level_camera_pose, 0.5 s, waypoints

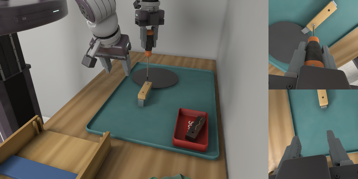R -48 251 573, 14 88 46, 95 1 -30, 52. L 55 232 762, 0 100 0, -95 0 -32, 30. Base. Camera 456, 0 49 87, 100 0 0
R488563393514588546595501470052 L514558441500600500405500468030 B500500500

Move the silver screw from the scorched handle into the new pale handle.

L513558440500600500486500401021
